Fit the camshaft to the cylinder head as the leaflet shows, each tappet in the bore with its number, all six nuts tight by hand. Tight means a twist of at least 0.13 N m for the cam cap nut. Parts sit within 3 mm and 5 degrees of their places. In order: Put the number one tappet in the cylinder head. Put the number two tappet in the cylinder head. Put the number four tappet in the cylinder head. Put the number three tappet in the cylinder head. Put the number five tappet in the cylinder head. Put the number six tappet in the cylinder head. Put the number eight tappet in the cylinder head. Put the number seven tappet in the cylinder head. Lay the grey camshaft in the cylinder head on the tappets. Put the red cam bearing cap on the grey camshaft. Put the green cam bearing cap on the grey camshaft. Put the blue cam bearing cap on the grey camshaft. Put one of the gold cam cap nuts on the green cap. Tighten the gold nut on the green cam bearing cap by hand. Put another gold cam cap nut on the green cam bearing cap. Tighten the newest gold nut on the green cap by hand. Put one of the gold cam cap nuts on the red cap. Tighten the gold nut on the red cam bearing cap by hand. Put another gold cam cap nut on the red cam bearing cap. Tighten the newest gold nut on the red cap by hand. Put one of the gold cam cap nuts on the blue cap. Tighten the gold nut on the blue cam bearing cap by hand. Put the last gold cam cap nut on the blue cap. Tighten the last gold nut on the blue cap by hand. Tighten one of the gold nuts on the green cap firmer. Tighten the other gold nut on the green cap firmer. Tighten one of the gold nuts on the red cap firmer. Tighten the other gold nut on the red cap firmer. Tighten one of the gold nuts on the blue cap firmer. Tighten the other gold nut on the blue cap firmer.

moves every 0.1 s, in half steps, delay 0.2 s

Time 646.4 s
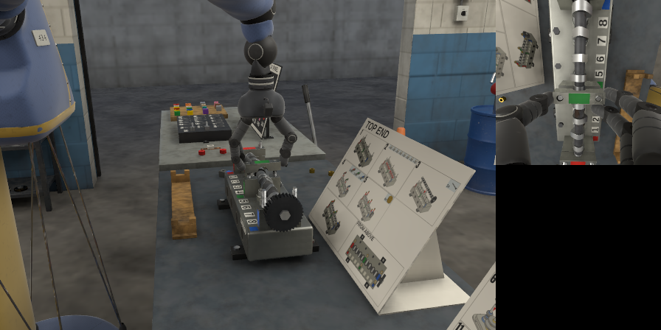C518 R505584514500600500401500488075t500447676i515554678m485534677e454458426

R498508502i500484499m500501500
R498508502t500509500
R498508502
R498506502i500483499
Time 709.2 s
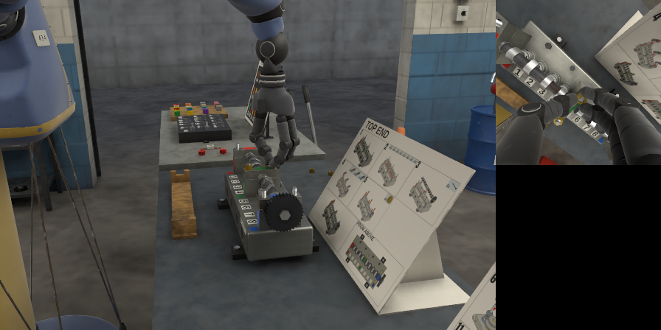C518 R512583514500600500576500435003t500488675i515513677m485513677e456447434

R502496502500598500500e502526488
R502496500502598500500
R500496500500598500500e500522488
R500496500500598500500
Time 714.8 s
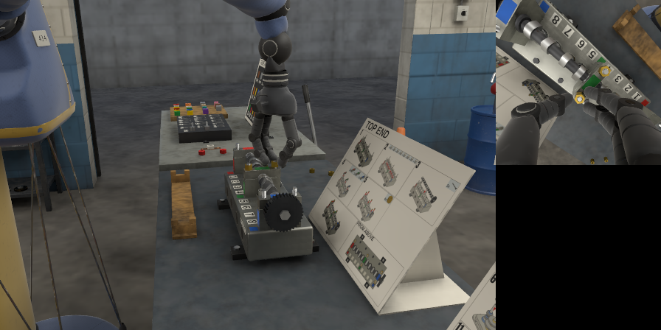C518 R514582513500600500421500561018t500479676i515519678m485519678e456457429

R498496504500402498500
R496498504498404500500e502484510
R496498504498402500500
R496496508500402500500e502478514
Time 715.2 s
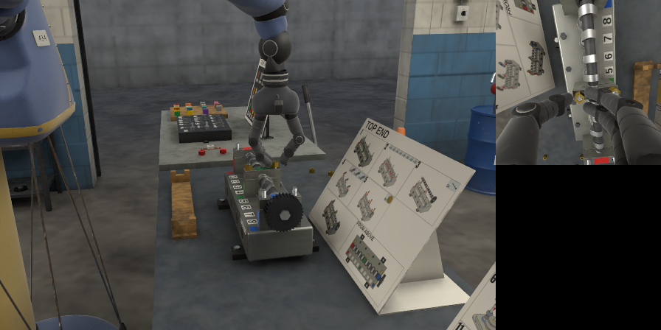C518 R514582514500600500400500493018t500479676i515519678m485519678e456453431

R496496504500402500500e500480510
R496494504500402498500
R494498502500402498500e498482508
R494498502500402498500
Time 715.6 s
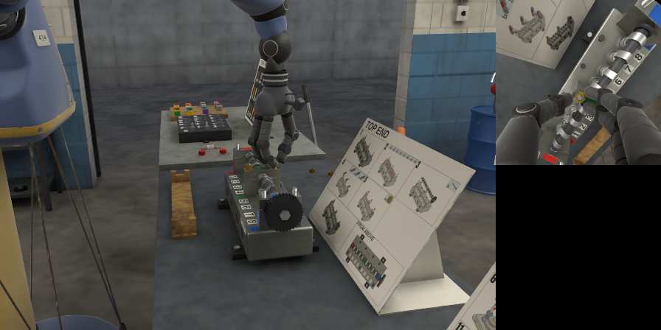C518 R514582514500600500430500429018t500479676i515519678m485519678e456448434

R496496504500402500500
R496498502498402500500e502480516
R496496502500402500500
R494496502500420500500t500504500i500495500m500496500
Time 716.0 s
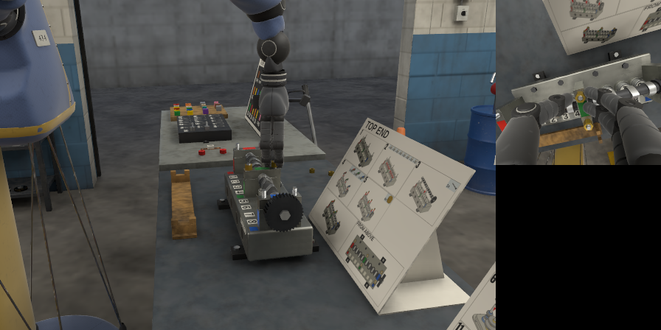C518 R513582514500600500494500400018t500479676i515519678m485519678e456443436

R494500502500458500500
Rt500504500i500495500e504516496
Rt500504500i500500499m500496500
Rt500501500i500498499m500500501
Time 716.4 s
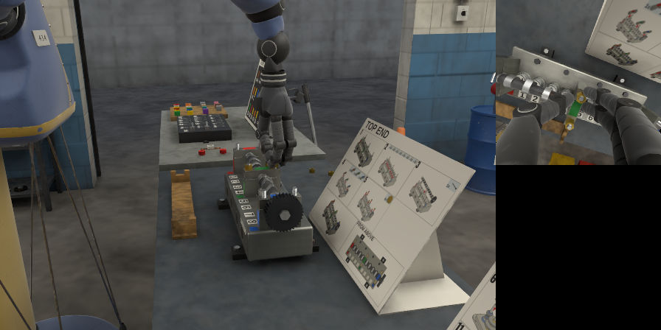C518 R513582514500600500547500412013t500482676i515517678m485517678e456440439

Rt500503498i500496498m500498499
Rt500504498i500495499m500497499
R498498504500518498500t500501499i500497499m500500499
R500498504500556498500m500500499
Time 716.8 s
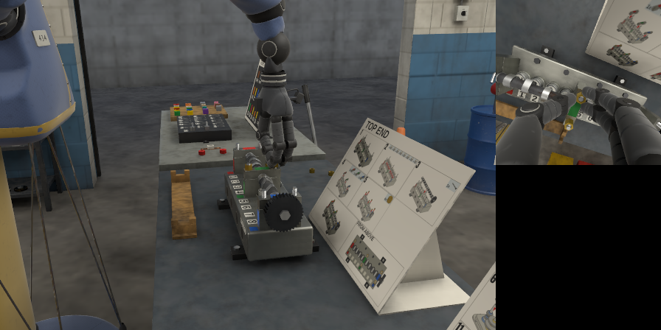C518 R513583514500600500547500412007t500485676i515515678m485515678e456441438

R500496502500586500500t500501499i500497499m500499499
R500496500500598500500t500503499i500496499m500497499e504528488
R500498500500600500500t500504499
R500496500500600500500i500496499m500497499
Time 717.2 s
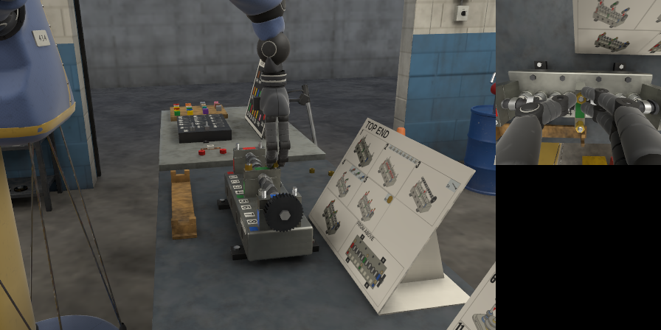C518 R513583515500600500504500400007t500486675i515514677m485515677e456444436

R498496500502600500500e500526486
R498498500502600500500t500505498i500496498m500497499
R498498500500600500500
R498498500500600502500e504526492
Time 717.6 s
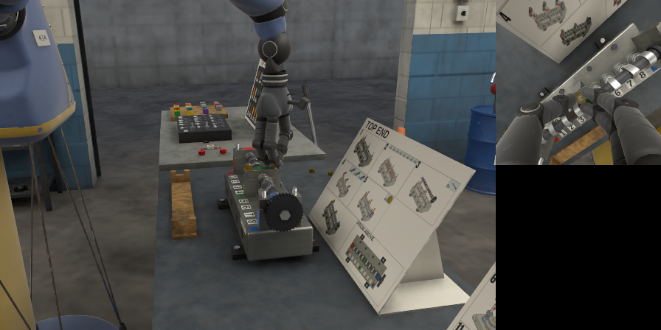C518 R514583514501600500436501423005t500486675i515513677m485514677e456449433

R498498498500600502500i500496499m500498500
R496496498500600500500t500506498
R496496498500600500500e500524490
R496498498500598500500
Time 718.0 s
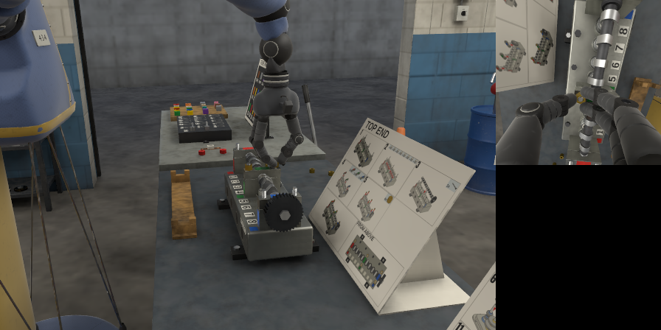C518 R514583514500600500401500486005t500486675i515513677m485513677e456454431

R496498498500598500500
R494498498502600500500e500524492
R494498500502600500500
R494498500500600502500
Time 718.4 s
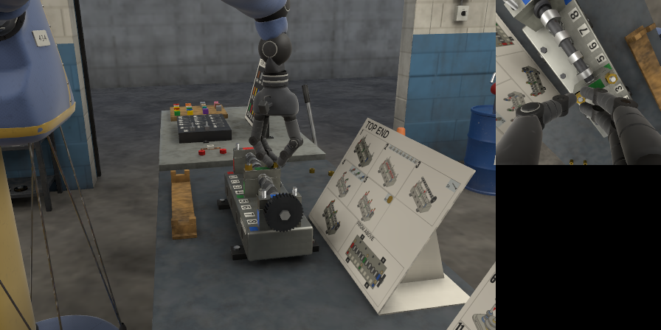C518 R514583513501600500416501555004t500486676i515512677m485513677e456459429

R494498500500598502500e502524494
R494498500500598500500
R492498502502600500500e498518492
R494498502502600500500e498518492
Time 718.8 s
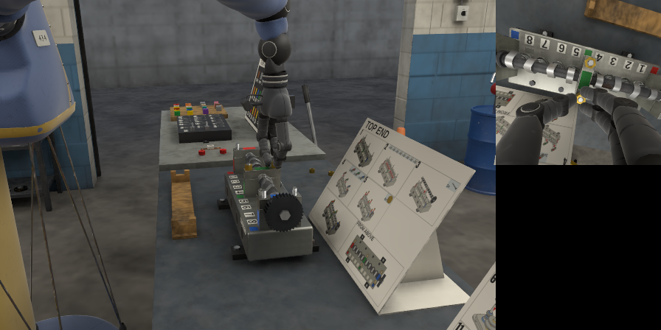C518 R514583513500600500474500597004t500486675i515512677m485513677e456462427

R494498502500600500500
R494498504500600500500t500506498i500496499m500496499e502520496
R494498504502598500500
R496498504502598500500
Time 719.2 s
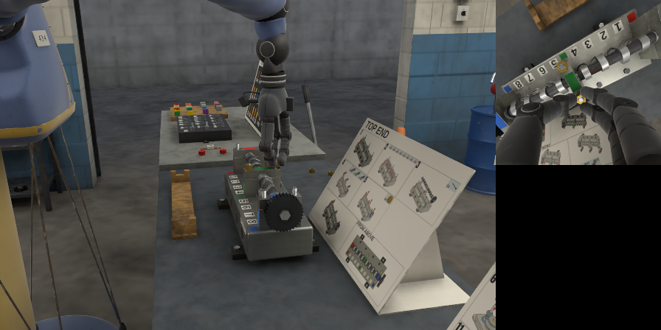C518 R513583513500600500546500589004t500487675i515512677m485514677e455466426

R496498504502600502500e502516500
R496498504500600500500
R498498504500600500500
R498498504500592500500t500505498i500496499m500497499e502518498
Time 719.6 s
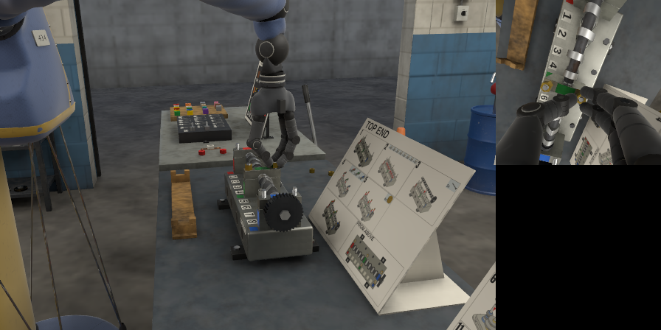C518 R512583513500600500593500536004t500487676i515512678m485513677e455469425

R500496502500558500500t500502500i500499500m500499500e500502498
R500494502500522500500t500499500i500501500m500501500e500488502
Rt500498500i500503500m500503500
Rt500497500i500504500m500504500
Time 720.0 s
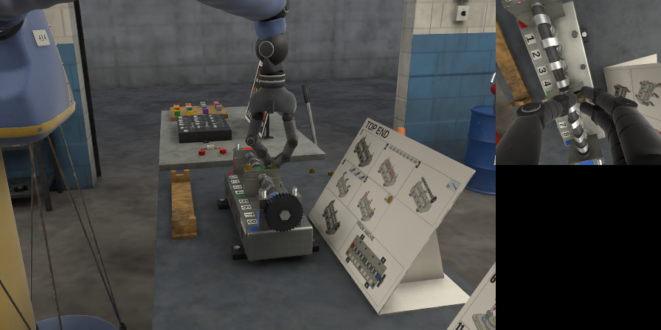C518 R512583514500600500599500483005t500486676i515512678m485513678e456471425

Rt500497499i500505500m500505500
Rt500497499m500503500
Ri500503500
R498496502500494500500t500499500i500502500
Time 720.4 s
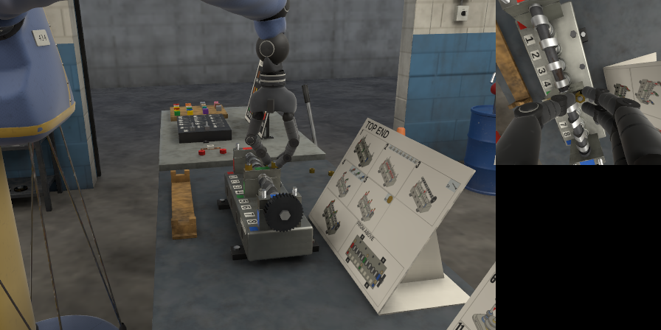C518 R512583514500600500599500483012t500483676i515516678m485518678e456469425

R498496500500460500500t500498501m500501500
R498496500500422500500i500501500e498490500
R498496500498404498500
R498496500498402498500e498488500
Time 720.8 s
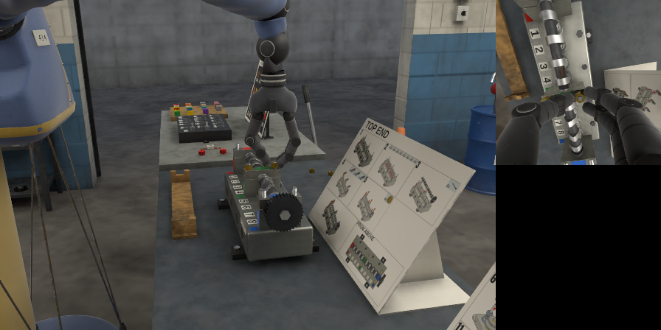C518 R512583514500600500600500503016t500481676i515519678m485519678e456469425

R498498500498402500500
R498496500500402500500e500484506
R500496500500400500500t500499500
R500496500498400500500
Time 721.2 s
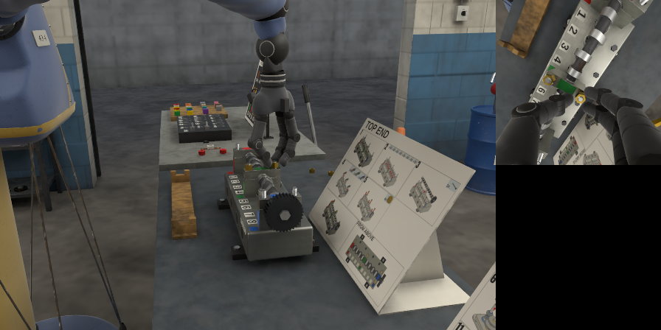C518 R513583513500600500573500568017t500480676i515519678m485519678e456466426

R500498502498402500500e502488506
R500496502500402498500
R500496502500402498500e498482504
R498498502498402500500
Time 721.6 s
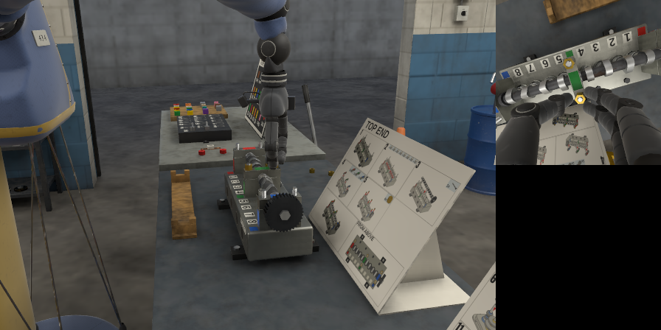C518 R513582513500600500509500600018t500479676i515519678m485519678e456462427

R500496504498400500500
R500498504498400500500e502486508
R500498504500402500500
R500496504500402500500e500482508
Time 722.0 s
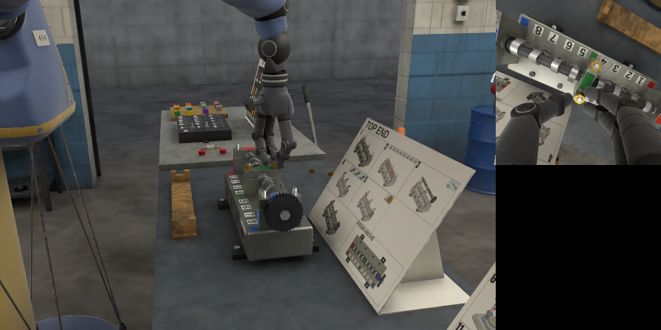C518 R514582513500600500440500580018t500479676i515519678m485519678e456458429

R498496504500402498500
R498496504500402498500
R498496504498402498500e502480512
R498496504498400498500
